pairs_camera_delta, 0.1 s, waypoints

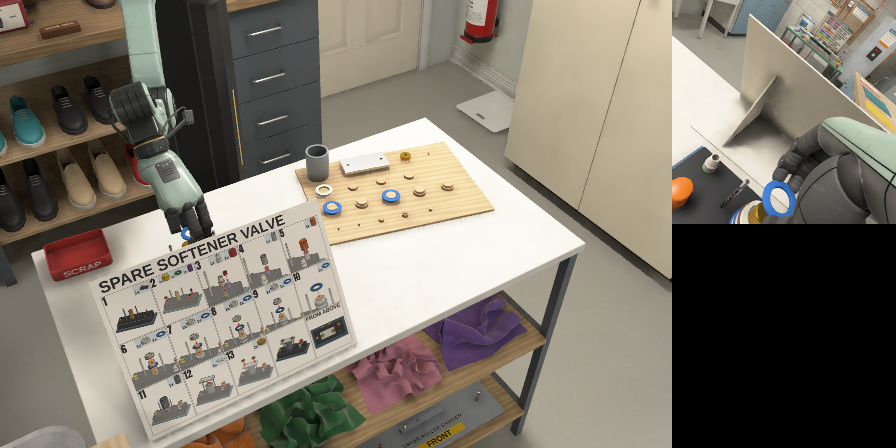R -284 11 1313, 1 75 66, 58 53 -62, 35, tips 20 30 148, 31 84 150, 8 84 149, -14 49 71. Base. Camera 1042, -1 -75 -66

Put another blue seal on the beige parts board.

position x=+24 y=-26 z=+3 rotation rx=+0.1 ry=+0.0 rz=+0.0 grip=-14 thumb thumb_x=+2 thumb_y=+24 thumb_z=-7 index index_x=-2 index_y=-13 index_z=-3 middle middle_x=+0 middle_y=-12 middle_z=-4 ring ring_x=+0 ring_y=+1 ring_z=-2 | base forward=+0 left=+0 turn_left=+0.0
